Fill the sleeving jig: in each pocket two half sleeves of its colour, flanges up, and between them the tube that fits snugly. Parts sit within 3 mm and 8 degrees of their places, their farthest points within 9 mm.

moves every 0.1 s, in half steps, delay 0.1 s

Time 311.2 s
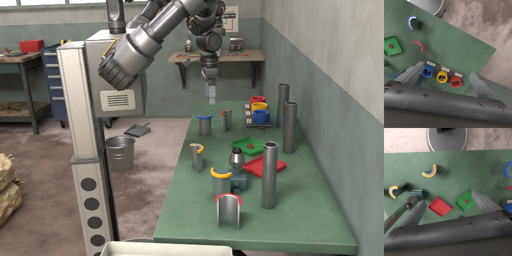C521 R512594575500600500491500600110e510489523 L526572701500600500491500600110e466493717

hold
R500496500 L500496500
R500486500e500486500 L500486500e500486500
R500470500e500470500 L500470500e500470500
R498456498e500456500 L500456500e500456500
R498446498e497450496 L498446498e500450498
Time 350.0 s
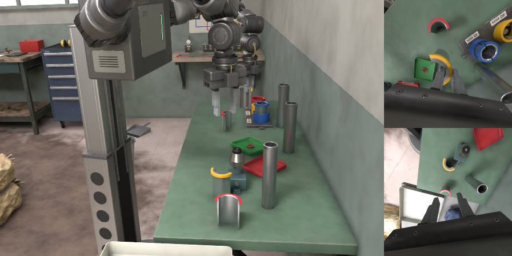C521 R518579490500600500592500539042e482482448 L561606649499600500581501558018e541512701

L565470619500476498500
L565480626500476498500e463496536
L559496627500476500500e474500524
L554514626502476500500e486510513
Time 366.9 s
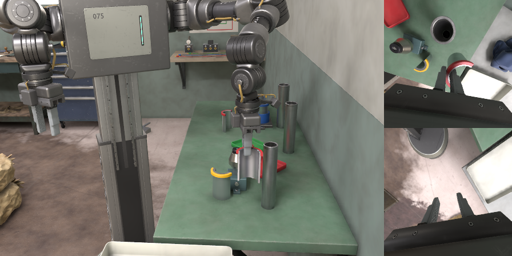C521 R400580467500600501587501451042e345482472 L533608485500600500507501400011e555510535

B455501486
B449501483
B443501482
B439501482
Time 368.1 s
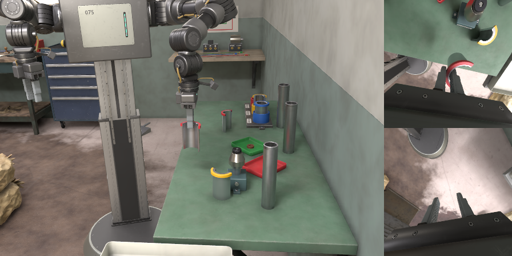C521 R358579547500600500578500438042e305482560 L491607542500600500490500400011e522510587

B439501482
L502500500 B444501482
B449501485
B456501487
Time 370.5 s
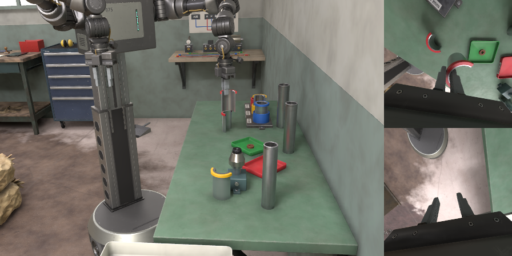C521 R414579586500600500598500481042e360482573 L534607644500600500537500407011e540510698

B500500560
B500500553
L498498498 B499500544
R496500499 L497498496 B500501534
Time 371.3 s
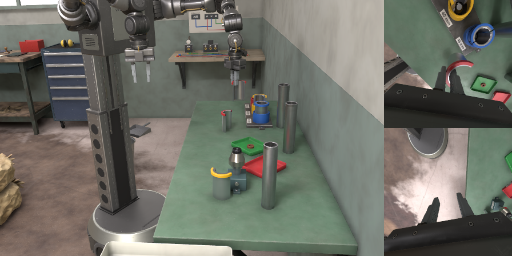C521 R445579595500600500600500506042e397482569 L547607682500600500560500420011e540510735

hold
hold
hold
L506498511500502500500 B500500500
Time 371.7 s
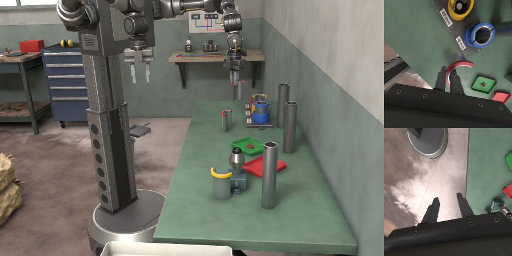C521 R445579595500600500600500506042e397482569 L547607681500600500560500420011e540510735

L513494522500504500500
L527490541500506500500
L541488561500510500500
L559486588500514500500
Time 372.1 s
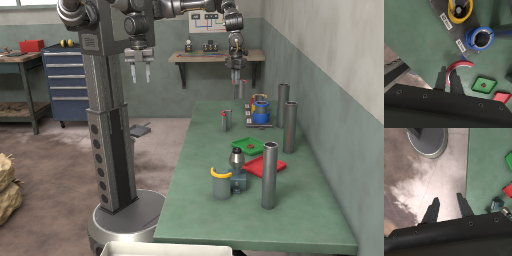C521 R445579595500600500600500506042e397482569 L549607685500600500558500418011e540510739

L570484604500516498500
L575482615500516498500e504482587
L573484616500516500500e499480584
L573492618500518500500e497494576
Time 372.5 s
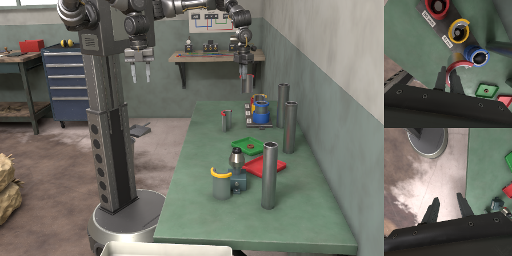C521 R445579595500600500600500506042e397482569 L562604704500600500549500413011e542507755

L571508616500518500500e497518574
L565532609502516498500
L557550600500516498500e496546552
L546558586500514498500e497548535
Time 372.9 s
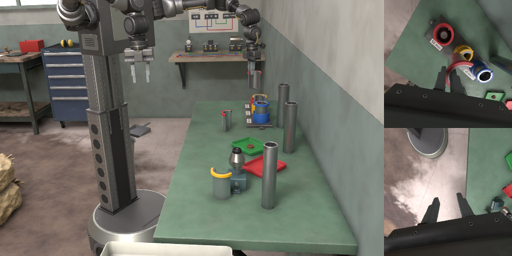C521 R445579595500600500600500506042e397482569 L576606726500600500539500408011e541509769

L536554568500512500500
L524544548502508498500
L515536534502506498500
L508518517
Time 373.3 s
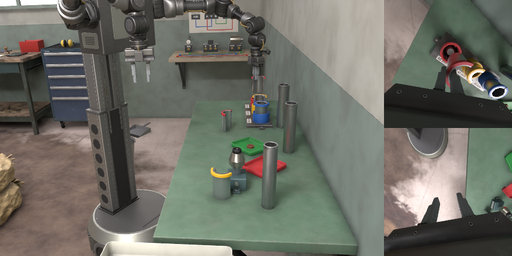C521 R445579595500600500600500506042e397482568 L584617741500600500531500405011e541517773

L503508505
hold
hold
hold
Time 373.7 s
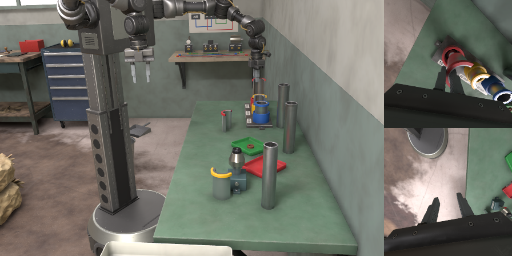C521 R445579595500600500600500506042e397482569 L585620743500600500530500405011e541519773

hold
hold
hold
L498496500
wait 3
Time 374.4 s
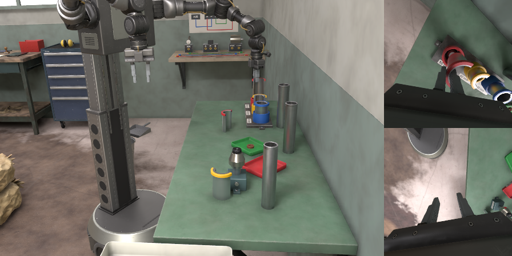C521 R445579595500600500600500506042e397482569 L585620743500600500530500405011e541519774

L502502508500504500500
L503506516500508500500
L504512520500510500500
L503518516
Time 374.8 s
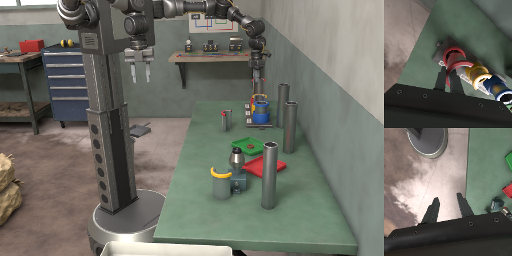C521 R445579595500600500600500506042e397482569 L585620744500600500527500404011e541519774

L500522512500504500500
L500524508
L499526504
L498530502
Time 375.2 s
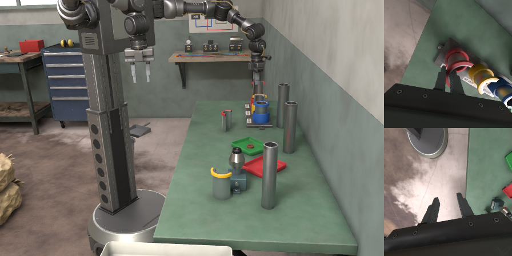C521 R445579595500600500600500506042e397482569 L586625747500600500524500403011e540522774

L498538500
L500542500
L500540498
L499532496500500500500
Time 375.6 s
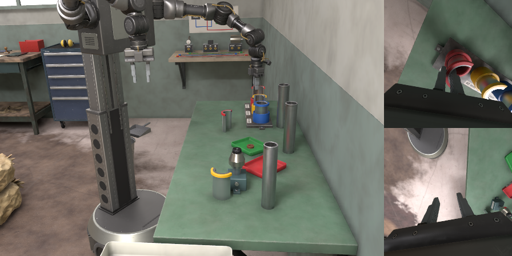C521 R445579595500600500600500506042e397482569 L585633747500600500524500403011e540527772

L497518496
L498506498
hold
L500506500
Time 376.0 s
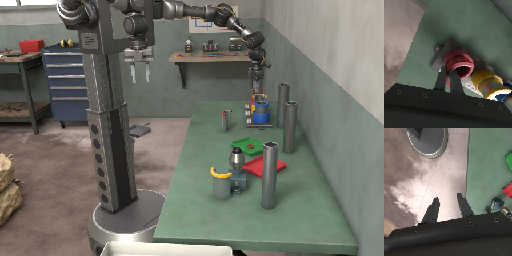C521 R445579595500600500600500506042e397482569 L585636746500600500524500403011e540530770

hold
hold
L500506500500500500512
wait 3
L500498500500500500510
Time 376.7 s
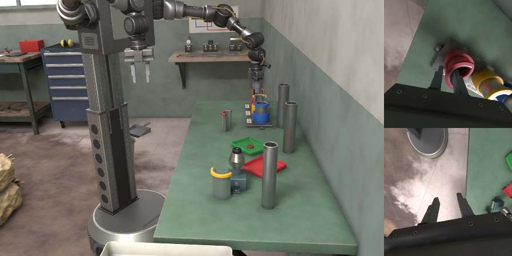C521 R445579595500600500600500506042e397482569 L585636746500600500524500403023e540530770

L500488500
L498476500500500500509
L500460498
L497452495
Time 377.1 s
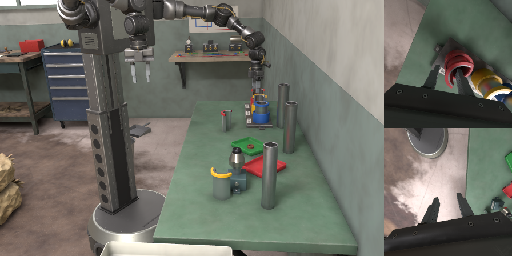C521 R445579595500600500600500506042e397482569 L585635746500600500524500403042e540529771

L485456477500498500500
L470468455500494500500
L452476426500490500500
L440482406500488502500e508486468
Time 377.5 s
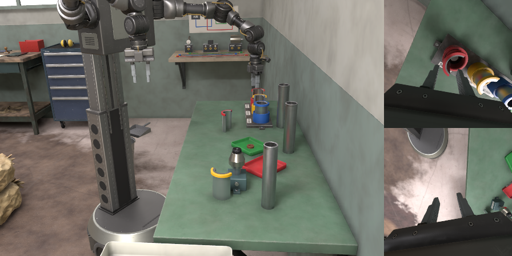C521 R445579595500600500600500506042e397482569 L583627742500600500526500403042e541524773

L430486390500488502500
L427490384500486500500
L422494381500486500500
L423498383500486500500
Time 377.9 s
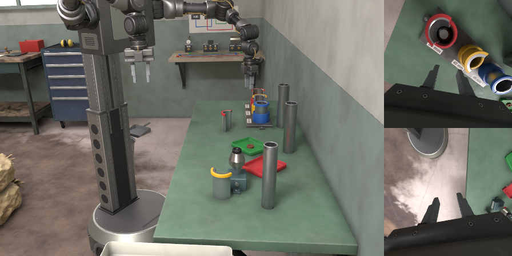C521 R445579595500600500600500506042e397482569 L570624722500600500534500406042e542522766

L423504383500486502500
L425510383500486502500e495516405
L424514381500484500500e489516398
L426514380500484500500
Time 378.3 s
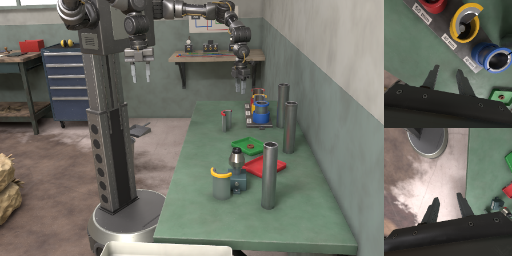C521 R445579595500600500600500506042e397482569 L556624699500600500543500410042e542525750

L428514386500484500500
L431514394498486500500
L438516409498488500500
L449514423500488500500
